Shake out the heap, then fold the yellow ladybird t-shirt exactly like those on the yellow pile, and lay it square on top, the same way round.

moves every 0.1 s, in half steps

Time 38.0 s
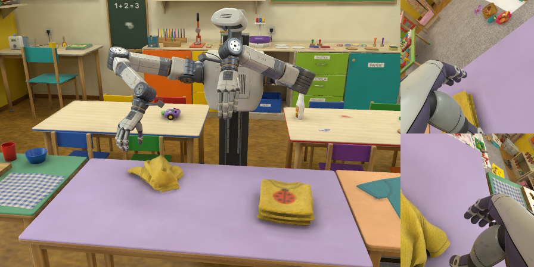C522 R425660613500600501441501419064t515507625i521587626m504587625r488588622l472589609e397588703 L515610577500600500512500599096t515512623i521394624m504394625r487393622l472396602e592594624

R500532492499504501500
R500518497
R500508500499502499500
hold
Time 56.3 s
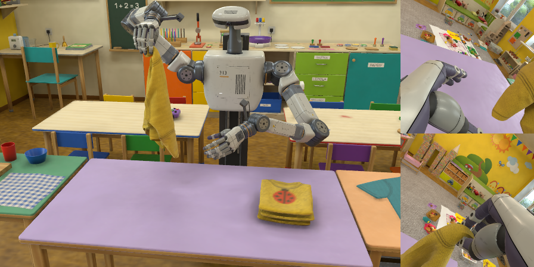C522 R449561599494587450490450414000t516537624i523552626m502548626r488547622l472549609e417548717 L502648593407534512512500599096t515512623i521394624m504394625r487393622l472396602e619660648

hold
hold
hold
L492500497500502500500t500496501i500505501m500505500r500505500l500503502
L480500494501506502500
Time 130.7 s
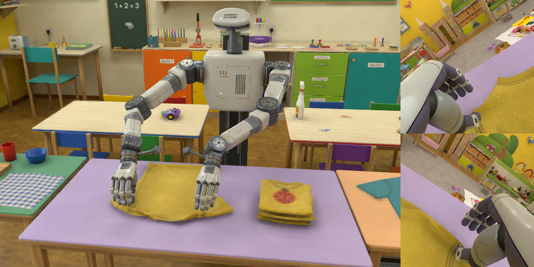C522 R434678539506591460490460409034t515522625i521572626m504572625r488572622l472574609e424636663 L495677532484592463512539591035t515478624i521428625m504428625r487428622l473425609e563629630

R495444509504494498500 L509444507504506498500
R494442511504494500500 L513444510504508498500
R497446514504492500500 L514448514504508500500
R495446515504492500500 L520450516506510500500
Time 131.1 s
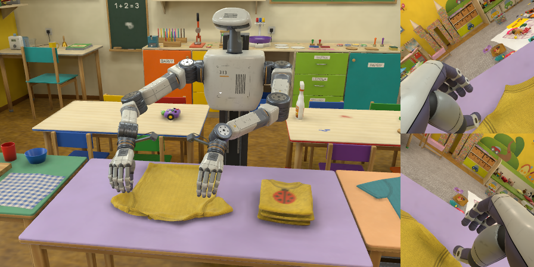C522 R433666542508592463495463407034t515522625i521572626m504572625r488572622l472574609e420631664 L497666535483593466517536592035t515478624i521428625m504428625r487428622l473425609e573623626

R494450518504490500500 L523452519506512498500
R495450519503490501500 L526452521506514498500
R497452523505490502500 L531454528507518497500
R498454527505488502500 L535456533509520496500e571468494
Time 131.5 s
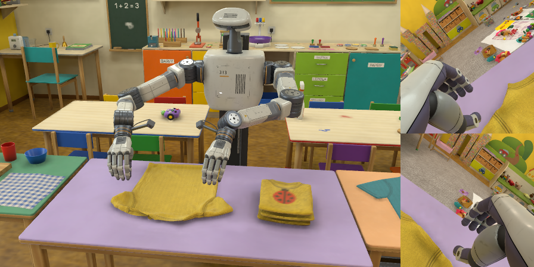C522 R433656546510594466502466406034t515522625i521572626m504572625r488572622l472574609e416626667 L503657540482594472528532591035t515478624i521428625m504428625r487428622l473425609e585618624

R497454529505486502500 L541460537508520494500e569468495
R497460534505486502500 L546462537508522494500e574470501
R499460535505486502500 L547466541510524494500
R500466537506486504500 L553468543510526494500
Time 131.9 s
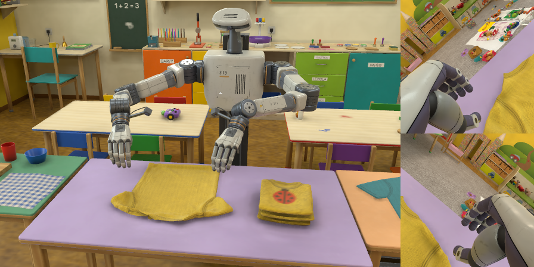C522 R432648553511595470512469406034t515522625i521572626m504572625r488572622l472574609e412623670 L512650548482597481543525587035t515478624i521428625m504428625r487428622l473425609e600612624

R499470535506484504500 L552474546510526492500
R499474535505484502500 L551480544508526492500
R499482529505488502500 L538486534506520493500
R500490520505492502500 L527492523505514496500
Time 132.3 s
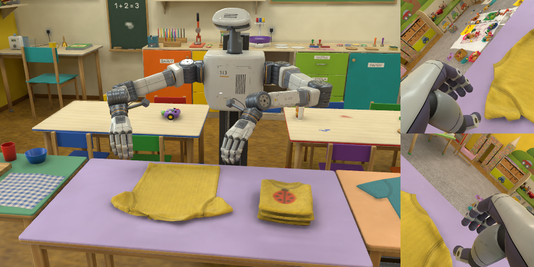C522 R432643560511596475521473406034t515522625i521572626m504572625r488572622l472574609e409620674 L522646557485598488557519580035t515478624i521428625m504428625r487428622l473425609e612609626

R499494509503496501500 L514496512503508497500
hold
hold
hold
R507502497500498500500t500492500i500508500m500508500r500508500l500508500e501494497 L499500507502502499500t500505500i500495500m500495500r500495500l500495500
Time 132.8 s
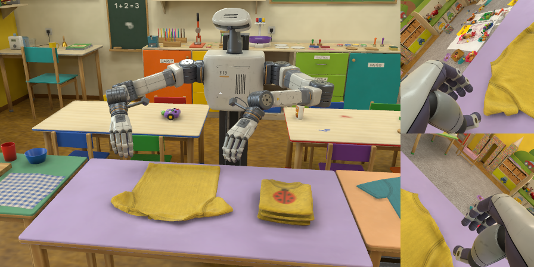C522 R432643561511596476522474406034t515522625i521572626m504572625r488572622l472574609e408620674 L523645558485598489559518579035t515478624i521428625m504428625r487428622l473425609e614609627

R517502495501496502500 L497502514502506499500
R531500491502494504500t500494500 L497506525501510497500m500497500
R541500489502490506500 L498510536501514497500
R555502486503488507500 L498512546502518495500
